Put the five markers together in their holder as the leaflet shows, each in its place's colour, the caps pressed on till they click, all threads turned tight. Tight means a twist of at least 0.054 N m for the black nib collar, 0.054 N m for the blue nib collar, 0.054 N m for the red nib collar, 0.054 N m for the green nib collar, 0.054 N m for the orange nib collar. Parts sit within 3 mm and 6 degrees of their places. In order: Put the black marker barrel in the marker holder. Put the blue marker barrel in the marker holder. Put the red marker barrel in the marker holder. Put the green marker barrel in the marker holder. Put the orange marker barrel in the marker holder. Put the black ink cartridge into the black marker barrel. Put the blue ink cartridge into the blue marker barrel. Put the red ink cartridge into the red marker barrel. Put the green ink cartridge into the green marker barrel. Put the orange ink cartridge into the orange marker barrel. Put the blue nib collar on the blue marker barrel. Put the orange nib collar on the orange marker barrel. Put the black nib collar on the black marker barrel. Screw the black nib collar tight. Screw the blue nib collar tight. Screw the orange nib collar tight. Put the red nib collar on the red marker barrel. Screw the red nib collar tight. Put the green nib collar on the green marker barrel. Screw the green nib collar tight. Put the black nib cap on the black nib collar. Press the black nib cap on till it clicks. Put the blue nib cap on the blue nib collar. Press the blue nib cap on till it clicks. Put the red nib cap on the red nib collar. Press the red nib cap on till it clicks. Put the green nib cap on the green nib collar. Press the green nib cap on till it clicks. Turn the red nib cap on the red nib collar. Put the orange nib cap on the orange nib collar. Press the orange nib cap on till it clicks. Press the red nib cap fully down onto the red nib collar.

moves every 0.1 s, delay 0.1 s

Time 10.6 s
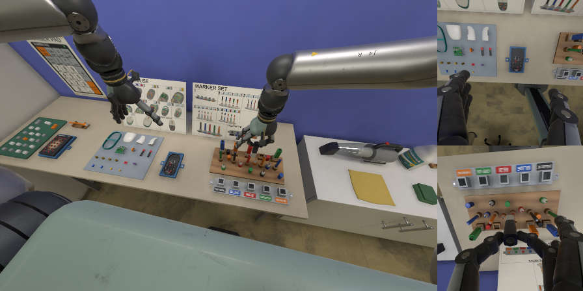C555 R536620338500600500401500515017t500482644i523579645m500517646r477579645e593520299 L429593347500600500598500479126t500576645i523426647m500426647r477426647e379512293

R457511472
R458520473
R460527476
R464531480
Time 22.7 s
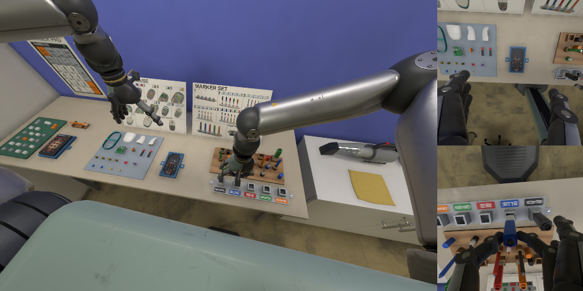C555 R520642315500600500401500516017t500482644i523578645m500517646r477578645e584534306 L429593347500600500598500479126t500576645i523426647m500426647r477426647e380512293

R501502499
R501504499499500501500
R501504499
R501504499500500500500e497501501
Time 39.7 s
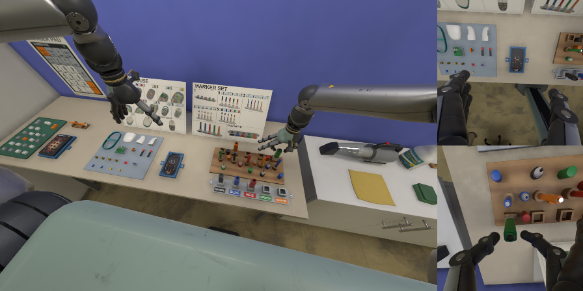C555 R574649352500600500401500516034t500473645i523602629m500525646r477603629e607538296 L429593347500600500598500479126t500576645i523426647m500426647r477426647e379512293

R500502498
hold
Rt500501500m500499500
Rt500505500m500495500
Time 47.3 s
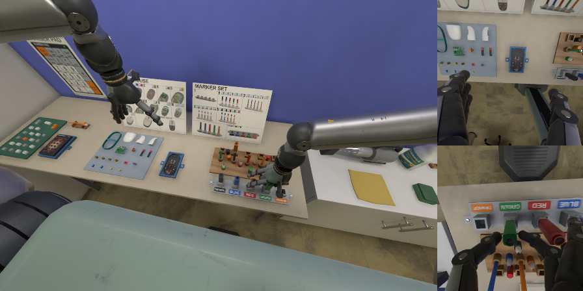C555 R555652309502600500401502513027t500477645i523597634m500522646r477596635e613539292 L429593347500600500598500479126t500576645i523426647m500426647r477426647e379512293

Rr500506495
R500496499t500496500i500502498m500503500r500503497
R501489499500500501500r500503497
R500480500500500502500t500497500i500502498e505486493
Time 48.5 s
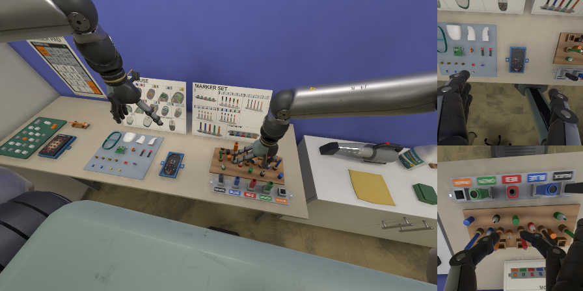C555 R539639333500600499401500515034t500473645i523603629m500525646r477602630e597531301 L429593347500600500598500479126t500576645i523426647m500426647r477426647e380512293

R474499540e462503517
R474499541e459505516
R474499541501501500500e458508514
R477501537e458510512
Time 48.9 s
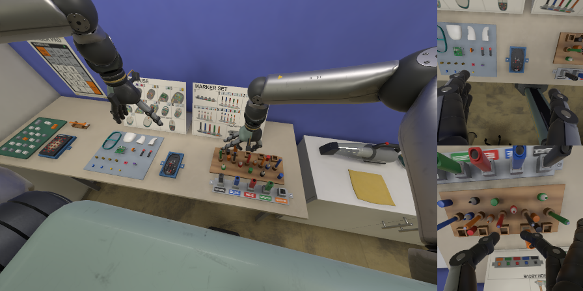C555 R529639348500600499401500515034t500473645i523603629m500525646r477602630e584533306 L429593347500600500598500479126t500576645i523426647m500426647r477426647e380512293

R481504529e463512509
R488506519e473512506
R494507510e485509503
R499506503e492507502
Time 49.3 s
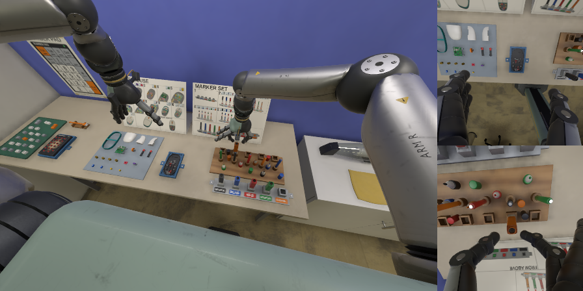C555 R522641360500600499401501516034t500473645i523603629m500525646r477602630e569537310 L429593347500600500598500479126t500576645i523426647m500426647r477426647e380512293

Re497504501
R501500499
hold
hold
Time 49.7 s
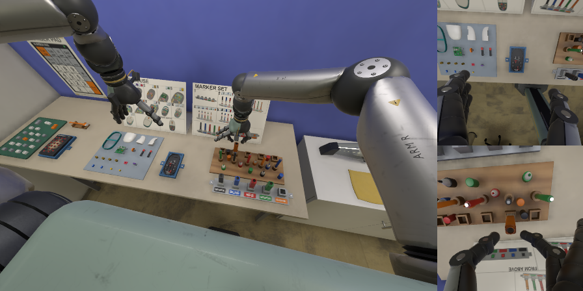C555 R521643361500600500401500516034t500473645i523603629m500525646r477602630e567538310 L429593347500600500598500479126t500576645i523426647m500426647r477426647e380512293

R500504499
R500510500
R501516500500501500500
R502518499
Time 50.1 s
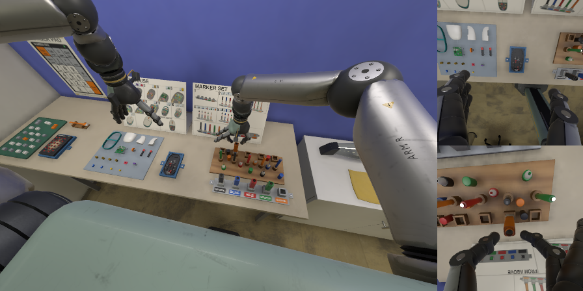C555 R521646361500600500401500516034t500473645i523603629m500525646r477602630e567540310 L429593347500600500598500479126t500576645i523426647m500426647r477426647e380512293

R502516499
R501510498
R500504498
hold
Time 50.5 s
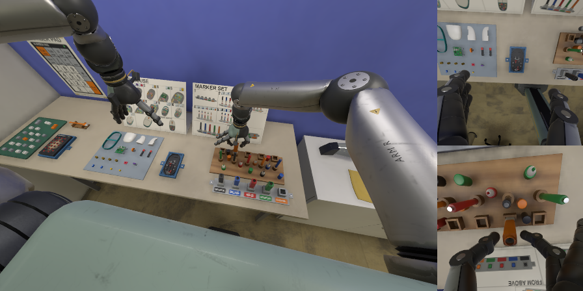C555 R521652361500600500401500516034t500473645i523603629m500525646r477602630e566545311 L429593347500600500598500479126t500576645i523426647m500426647r477426647e380512293

hold
Rt500502500m500499500
Rt500505500m500495500
Rt500505500
Rt500505500m500495500
Rt500505500m500495500
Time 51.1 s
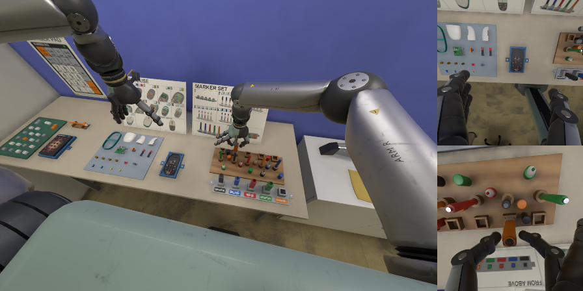C555 R521652361500600500401500516027t500477645i523603629m500521646r477602630e566545311 L429593347500600500598500479126t500576645i523426647m500426647r477426647e380512293

Rt500505500m500495500
Rt500505500m500495500
Rt500502499m500497499
Rt500505498i500497503m500491497r500499501
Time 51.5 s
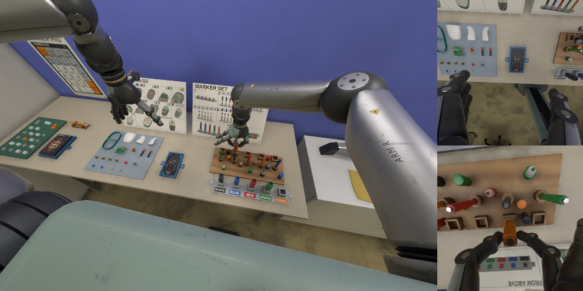C555 R521652361500600500401500516019t500481645i523603629m500518647r477602630e566545311 L429593347500600500598500479126t500576645i523426647m500426647r477426647e380512293

Rt500509496i500494505m500485494r500496504
Rt500510496i500494505m500484493r500492506
Rt500511496i500494505m500484493r500493506
Ri500494505m500484494r500494505
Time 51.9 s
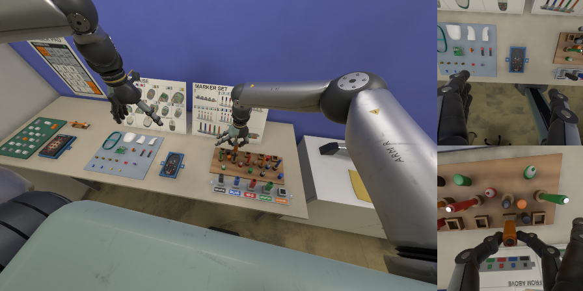C555 R521652361500600500401500516017t500482645i523597634m500516646r477596635e566545311 L429593347500600500598500479126t500576645i523426647m500426647r477426647e380512293

Ri500494505r500493504
Ri500494504r500495504
R501498499
R501492499i500497502
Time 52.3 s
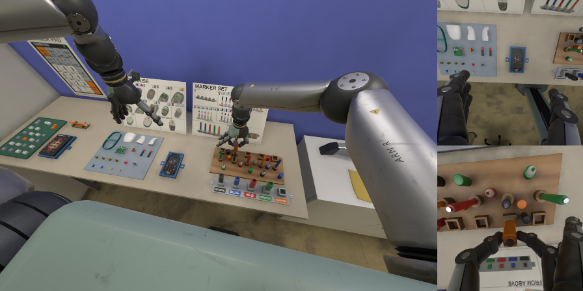C555 R521652361500600500401500516017t500482645i523591639m500516646r477588641e566545311 L429593347500600500598500479126t500576645i523426647m500426647r477426647e380512293

R501483498i500495503
R504473497
R509466494e511477496
R520464489e523471492
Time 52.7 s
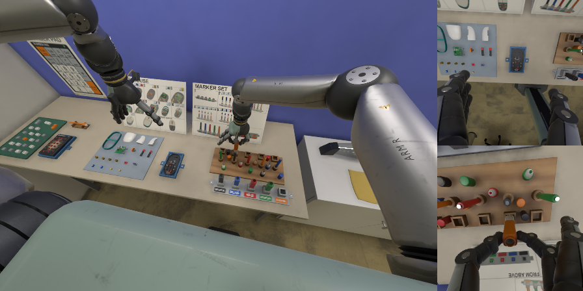C555 R522645361500600500401500517017t500482645i523586642m500516646r477587641e568540310 L429593347500600500598500479126t500576645i523426647m500426647r477426647e380512293

R531465484i500498501
R537468480500500501500
R540471477
R541474473i500498501
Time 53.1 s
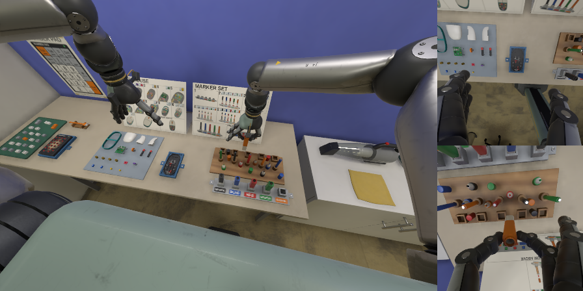C555 R535629354499600501401499516017t500482645i523584643m500516646r477587641e588526303 L429593347500600500598500479126t500576645i523426647m500426647r477426647e380512293

R539479470
R537486465e538486475
R534493461e536491474
R531501458
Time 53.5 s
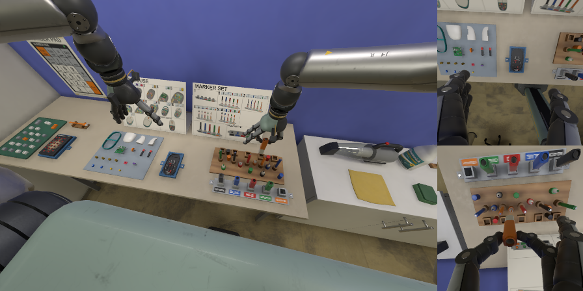C555 R550622343499600501401499516017t500482645i523582643m500516646r477587641e601521295 L429593347500600500598500479126t500576645i523426647m500426647r477426647e379512293

R529508457
R527515457
R525521457
R521526459e523514481
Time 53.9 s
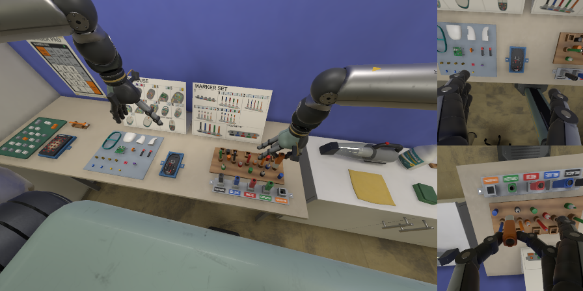C555 R563624325499600501401499516017t500482645i523582644m500516646r477587641e617522283 L429593347500600500598500479126t500576645i523426647m500426647r477426647e379512293

R519529461499499499500
R515528468
R511524477
R506518487
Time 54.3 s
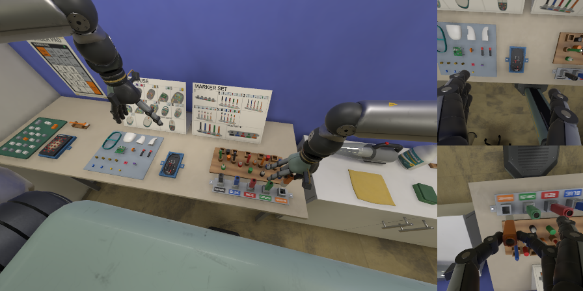C555 R571638309500600500401500516017t500482645i523582644m500516646r477587641e627531275 L429593347500600500598500479126t500576645i523426647m500426647r477426647e379512293

R503512494
R501505498e504508499
Re503506499
hold
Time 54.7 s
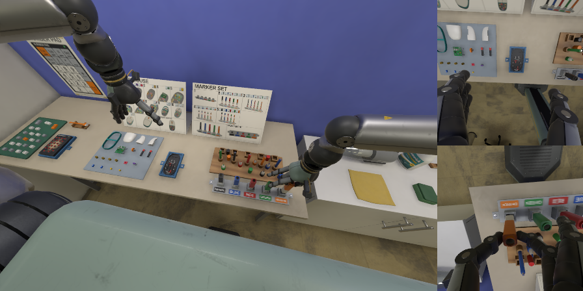C555 R573642306500600500401500516017t500482645i523582644m500516646r477587641e629534274 L429593347500600500598500479126t500576645i523426647m500426647r477426647e379512293

hold
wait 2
R499500500
hold
hold
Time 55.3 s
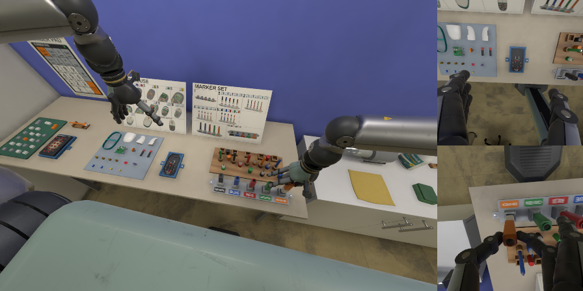C555 R572643307500600500401500516017t500482645i523582644m500516646r477587641e629535275 L429593347500600500598500479126t500576645i523426647m500426647r477426647e379512293

hold
R501500499501500501500
R502502498501500502500
R502504498
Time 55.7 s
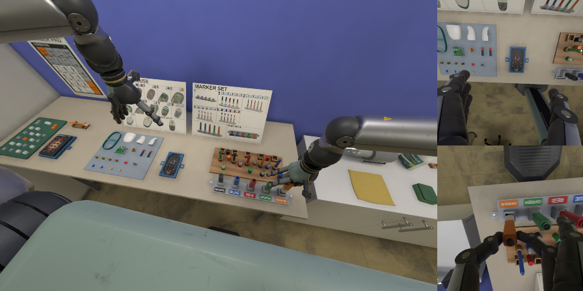C555 R572643307499600500401499516017t500482645i523582644m500516646r477587641e629535274 L429593347500600500598500479126t500576645i523426647m500426647r477426647e379512293

R500504499500500501500
R499504499
R500504499
R500505499
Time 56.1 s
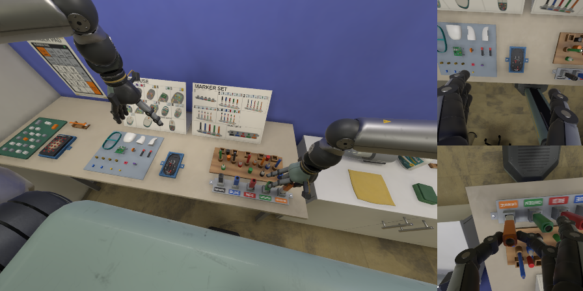C555 R573645307498600500401498516017t500482645i523582644m500516646r477587641e630537274 L429593347500600500598500479126t500576645i523426647m500426647r477426647e379512293

R500505499
R500504499
R501504499
R500504498e501509500
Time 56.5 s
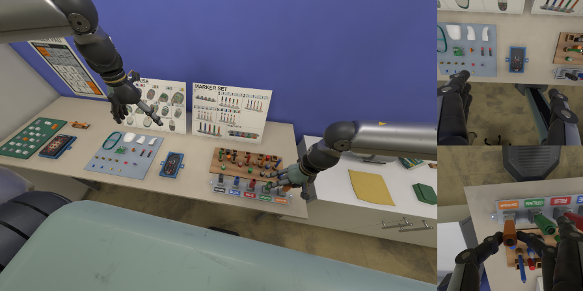C555 R572647307498600500401498516017t500482645i523582644m500516646r477587641e630538274 L429593347500600500598500479126t500576645i523426647m500426647r477426647e379512293

R500504498e501511500
R501505499e500509501
R501505500e500506501
R500505499
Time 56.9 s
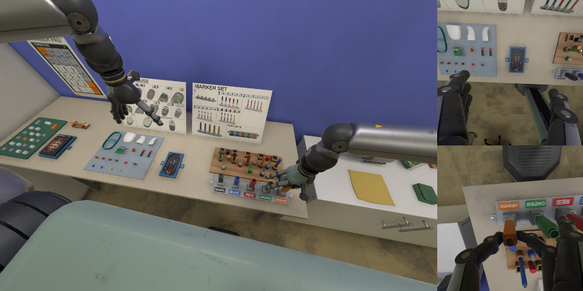C555 R573650307498600500401498516017t500482645i523582644m500516646r477587641e630542274 L429593347500600500598500479126t500576645i523426647m500426647r477426647e379512293

R500504499
R500504498
R500504498
R500503499
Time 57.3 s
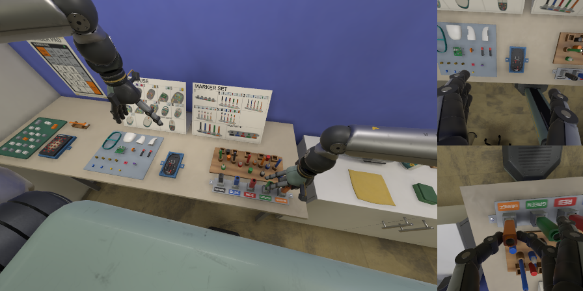C555 R572651307498600500401498516017t500482645i523582644m500516646r477587641e630543274 L429593347500600500598500479126t500576645i523426647m500426647r477426647e379512293

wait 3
Rt500505498i500499500m500492497r500501499
Rt500501500i500499500m500499500r500501500
Rt500499500i500501500m500501500
Ri500501500r500501499
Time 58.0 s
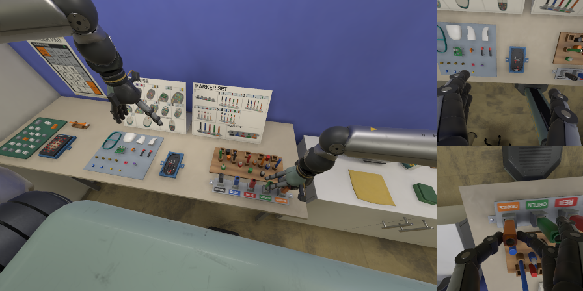C555 R572652307498600500401498516018t500481645i523581644m500517646r477586642e630543275 L429593347500600500598500479126t500576645i523426647m500426647r477426647e379512293

Rt500499500m500500499
Rt500499500m500501500r500499501
Rt500496500m500503500r500498502
Rm500503500r500499501
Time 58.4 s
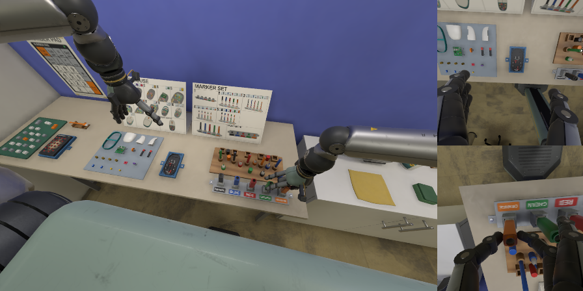C555 R572652307498600500401498516022t500480645i523582644m500519646r477587641e630543275 L429593347500600500598500479126t500576645i523426647m500426647r477426647e379512293

Rt500498500i500505497r500504497
Rt500499500i500511493r500509494
Ri500512493r500510493
Ri500511492r500508494
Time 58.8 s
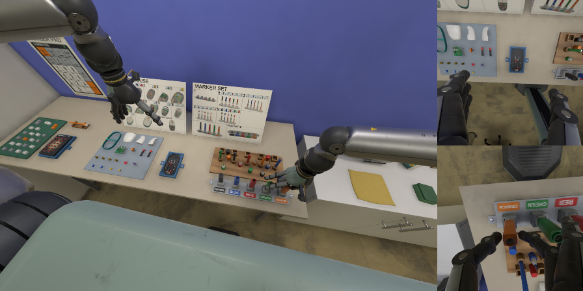C555 R572652307498600500401498516027t500477645i523589640m500521646r477590640e630543275 L429593347500600500598500479126t500576645i523426647m500426647r477426647e379512293

Ri500508493r500510492
Ri500505496
Ri500505496r500506495
R500496499t500501500i500507494m500499500
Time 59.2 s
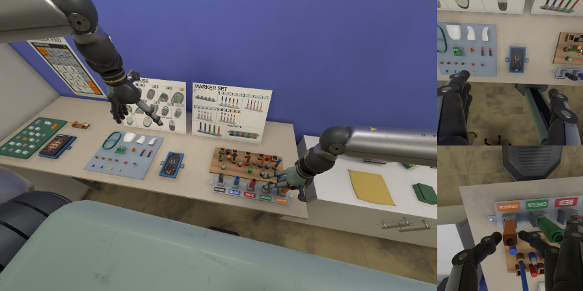C555 R572652307498600500401498516027t500477645i523597634m500522646r477601631e630543275 L429593347500600500598500479126t500576645i523426647m500426647r477426647e379512293

R500489499500500498500t500505499i500504496m500494499r500500499
R498479500t500501500i500504497m500499500r500501499
R495470502t500503499i500502498m500497499r500501499
R486471510t500499500m500501500
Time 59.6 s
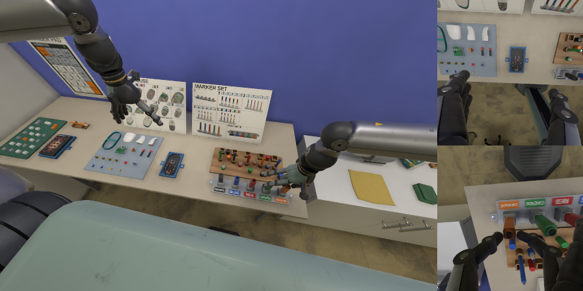C555 R572644307500600501401500516022t500479645i523602630m500519646r477602629e629539275 L429593347500600500598500479126t500576645i523426647m500426647r477426647e379512293

R472481521e475486528
R461492530m500502501
R457497533
R457498533
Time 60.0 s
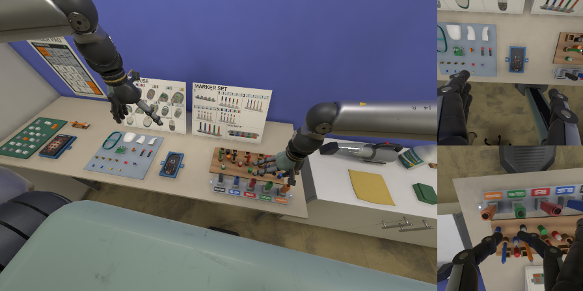C555 R559639317500600500401500516023t500479645i523602629m500520646r477602629e621535284 L429593348500600500598500479126t500576645i523426647m500426647r477426647e379512294

R459498531
R459498530e457500529
R459499530e456500526
R460499531
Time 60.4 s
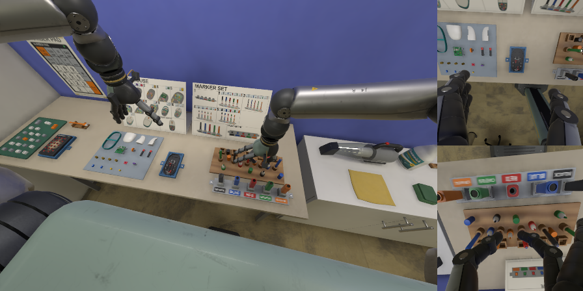C555 R541639331500600500401500516024t500479645i523602629m500520647r477602629e603535298 L429593347500600500598500479126t500576645i523426647m500426647r477426647e379512293

R458499532
R463500529
R470504523
R480506515
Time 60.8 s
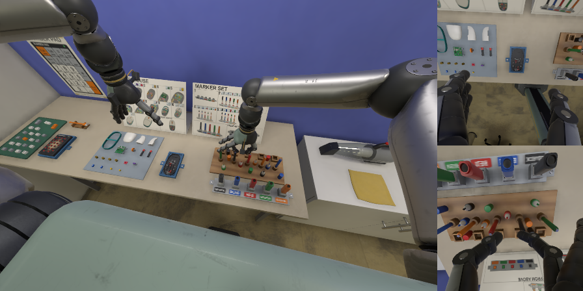C555 R524639344500600499401500516024t500479645i523602629m500520647r477602629e584537307 L429593347500600500598500479126t500576645i523426647m500426647r477426647e380512293

R490507507
R497506502
R500503500501501500500
R501500499
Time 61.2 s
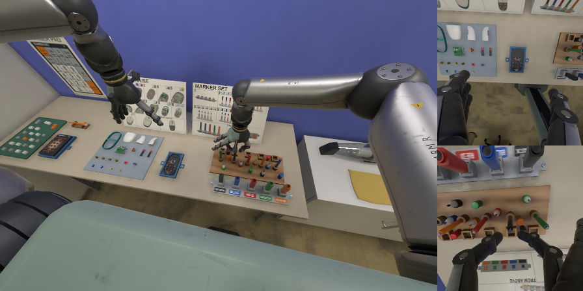C555 R519642347500600500401500516024t500479645i523602629m500520647r477602629e576540309 L429593347500600500598500479126t500576645i523426647m500426647r477426647e380512293

hold
hold
hold
hold
R502499498
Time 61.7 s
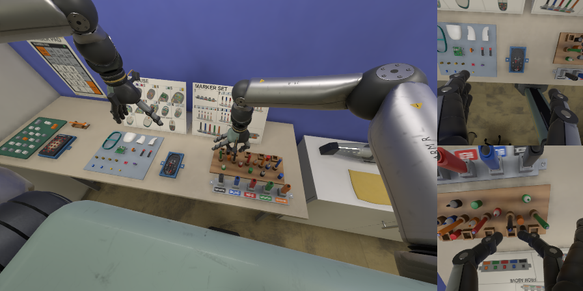C555 R519642347500600500401500516024t500479645i523602629m500520647r477602629e576540309 L429593347500600500598500479126t500576645i523426647m500426647r477426647e380512293

hold
hold
hold
R500503500
R500508500
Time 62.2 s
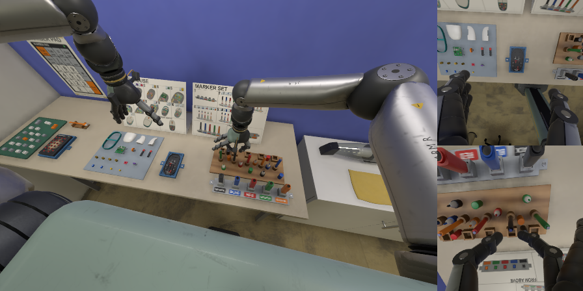C555 R519642347500600500401500516024t500479645i523602629m500520647r477602629e576540309 L429593347500600500598500479126t500576645i523426647m500426647r477426647e380512293

R500513499
R500515499e492507502
R500513499e494506502
R501507499500500500500
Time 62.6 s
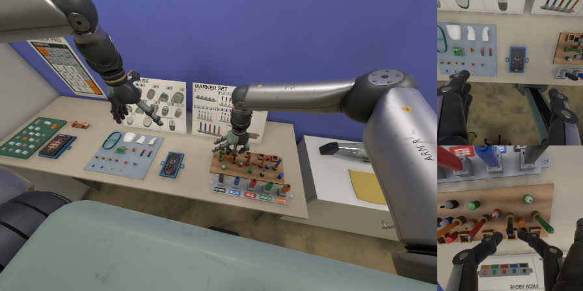C555 R519648348500600500401500516024t500479645i523602629m500520647r477602629e574544310 L429593347500600500598500479126t500576645i523426647m500426647r477426647e380512293

R501503498
hold
hold
Rt500501500m500498500
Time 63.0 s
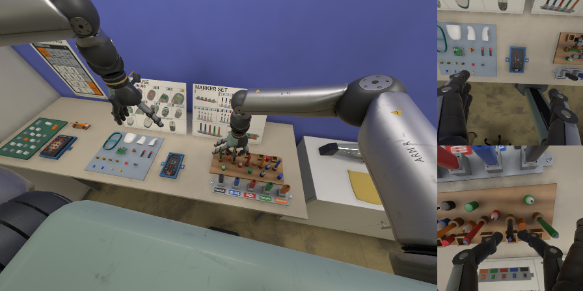C555 R519651347500600500401500516024t500479645i523602629m500520647r477602629e574546310 L429594347500600500598500479126t500576645i523426647m500426647r477426647e380513293

Rt500504500m500495500
Rm500495500
Rt500504500m500495500
Rt500504500m500495500
Rt500504500m500495500
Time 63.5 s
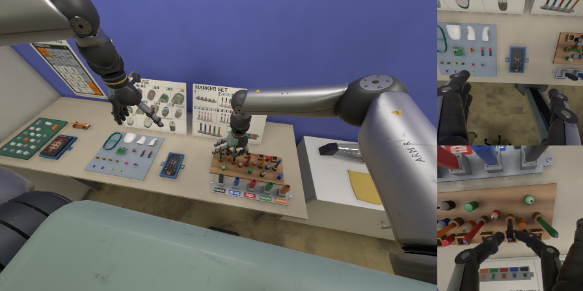C555 R519651348500600500401500516015t500482645i523602629m500515647r477602629e574546310 L429594347500600500598500479126t500576645i523426647m500426647r477426647e380513293

Rt500504501m500495500
Rt500504501m500494500
Rt500502499i500499501m500495498
Rt500505497i500495504m500490495r500495504
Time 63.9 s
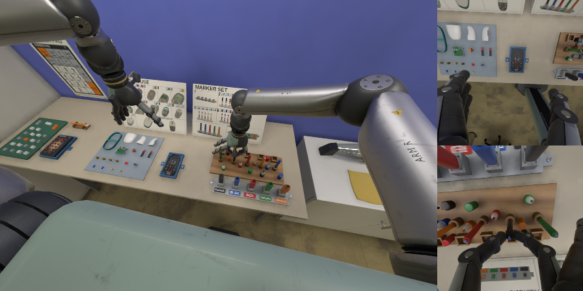C555 R519651348500600500401500516009t500485646i523602629m500512648r477602629e574545310 L429594347500600500598500479126t500576645i523426647m500426647r477426647e380513293

Rt500506496i500494505m500488494r500494505
Rt500507497i500494505m500489495r500494505
Rt500509497i500494505m500488495r500494505
Ri500493505r500494505
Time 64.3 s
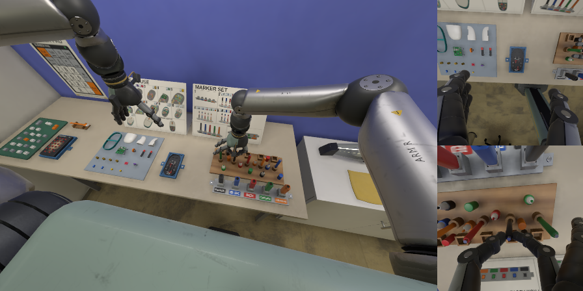C555 R519651348500600500401500516007t500485644i523597634m500510646r477597634e574546310 L429594347500600500598500479126t500576645i523426647m500426647r477426647e380513293

Ri500493505r500493505
R501498499i500493504m500487495r500493504
R501492499i500493504r500496503
R500485498i500493504r500495503
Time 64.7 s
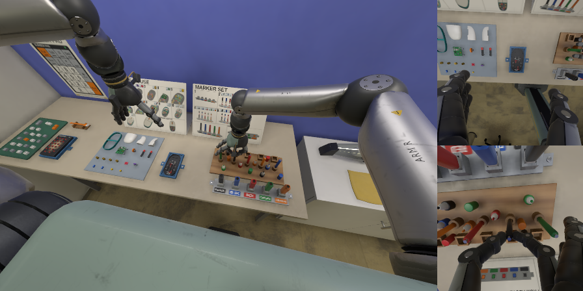C555 R519651348500600500401500516007t500486645i523589639m500510647r477589640e574546310 L429594347500600500598500479126t500576645i523426647m500426647r477426647e380513293

R499475497i500493504r500495503
R498469493i500494503r500498501
R492467483r500499501e501478497
R485469471e497471496
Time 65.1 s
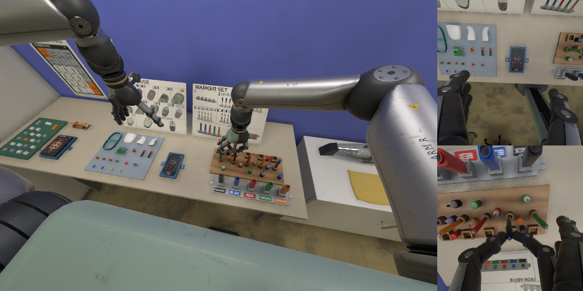C555 R518641347500600500401500516007t500486645i523581644m500510647r477584642e576540309 L429594347500600500598500479126t500576645i523426647m500426647r477426647e380513293

R480473465i500498501m500486494r500499500e495474496
R479475462r500503498e494481497
R479477462500499500500e490481497
R479478462e487477496
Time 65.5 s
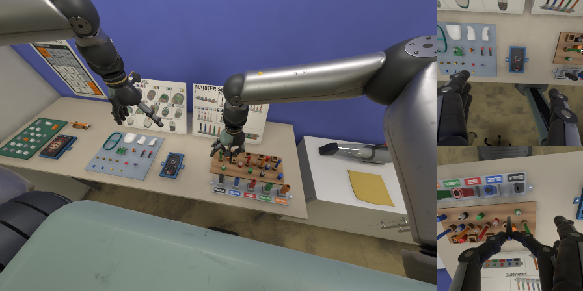C555 R511629333500600501401500516007t500486645i523578645m500510647r477583644e575529308 L429594347500600500598500479126t500576645i523426647m500426647r477426647e380513293

R482484467e488483497
R487490474e491493499
R492498483
R497504492
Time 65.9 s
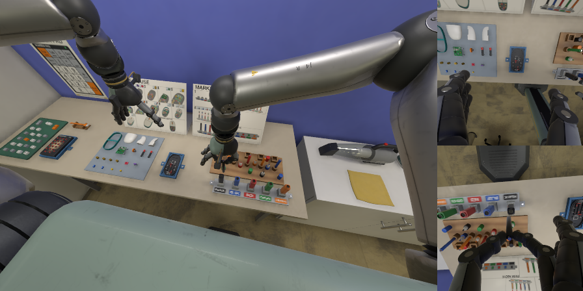C555 R503623319500600501401500515007t500486645i523578645m500510647r477586642e571522306 L429595347500600500598500479126t500576645i523426647m500426647r477426647e380513294

R500504497
hold
R501500499
hold
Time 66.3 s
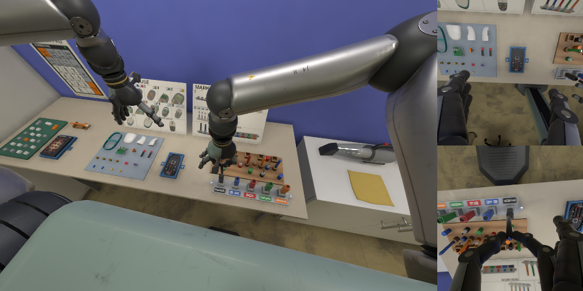C555 R502624317500600500401500515007t500486645i523578645m500510647r477586642e570523307 L429595347500600500598500479126t500576645i523426647m500426647r477426647e380513293

hold
hold
R501500499500500501500
R502501500500500503500
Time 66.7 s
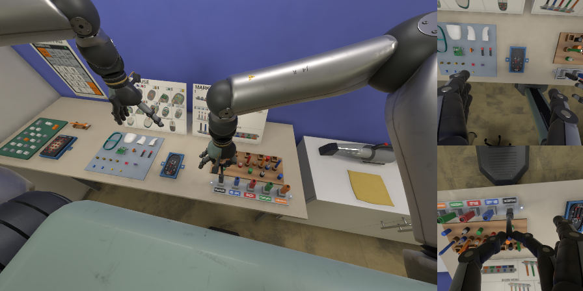C555 R502624318500600500401500515007t500486645i523578645m500510647r477586642e570523307 L429595347500600500598500479126t500576645i523426647m500426647r477426647e380513294

R502503500500500503500
R501504499
R500504499
R500504499
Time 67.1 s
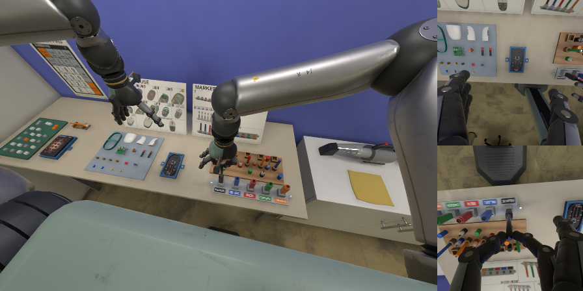C555 R502626318497600500401497515007t500486645i523578645m500510647r477586642e572525307 L429595347500600500598500479126t500576645i523426647m500426647r477426647e380513294

R501504499
R501504499
R501504498
R501503498
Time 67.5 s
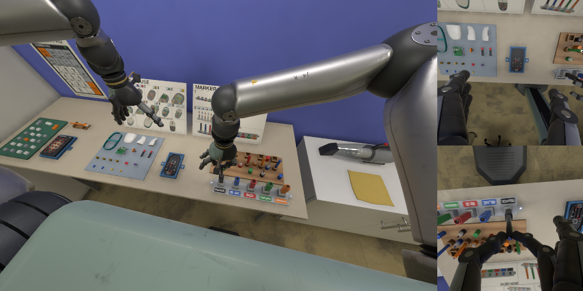C555 R502628318497600500401497515007t500486645i523578645m500510647r477586642e572526307 L429595347500600500598500479126t500576645i523426647m500426647r477426647e380513293

R501503499
R501504499
R501503498
hold
